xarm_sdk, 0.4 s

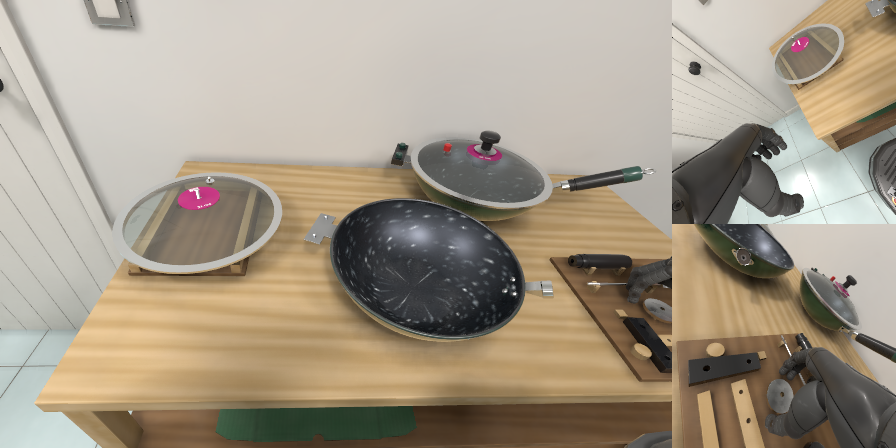R 141 -727 25, 0 0 -100, 98 22 0, 59, tips 15 10 125, 24 84 125, 6 84 125, -10 40 66, -21 39 60. L 421 238 203, -25 9 -97, -91 33 26, 67, tips 15 -6 124, 21 -88 126, 4 -87 125, -12 -88 122, -27 -87 110. Base. Head -30 33. Camera 134 -46 461, 65 -42 -64, -50 -87 6
right.set_servo_cartesian([141.5, -727.0, 25.5, 180.0, -0.3, 102.6])
right.set_gripper_position(524)
right.move_thumb(15.1, 9.8, 124.8)
right.move_index(23.8, 83.9, 125.4)
right.move_middle(6.3, 84.1, 125.1)
right.move_ring(-9.5, 39.8, 65.6)
right.move_little(-21.2, 39.1, 59.6)
left.set_servo_cartesian([420.6, 238.0, 202.6, 164.8, 0.0, -110.0])
left.set_gripper_position(590)
left.move_thumb(14.5, -5.9, 124.4)
left.move_index(21.2, -87.8, 125.6)
left.move_middle(4.1, -87.3, 125.2)
left.move_ring(-12.1, -87.5, 122.0)
left.move_little(-27.0, -86.9, 109.8)
base.move(0.0, 0.0, 0.0)
head.move(-30.0, 33.1)

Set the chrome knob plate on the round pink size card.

right.set_servo_cartesian([141.3, -727.1, 25.5, 180.0, -0.3, 102.6])
right.set_gripper_position(415)
right.move_thumb(15.1, 16.0, 124.8)
right.move_index(23.8, 76.5, 125.4)
right.move_middle(6.3, 76.7, 125.1)
right.move_ring(-9.6, 39.8, 65.7)
right.move_little(-20.6, 39.2, 59.6)
left.set_servo_cartesian([420.4, 237.9, 202.7, 164.8, -0.1, -110.0])
left.set_gripper_position(589)
left.move_thumb(14.7, -6.4, 124.4)
left.move_index(21.1, -88.4, 125.5)
left.move_middle(4.2, -87.8, 125.2)
left.move_little(-27.6, -90.2, 108.3)
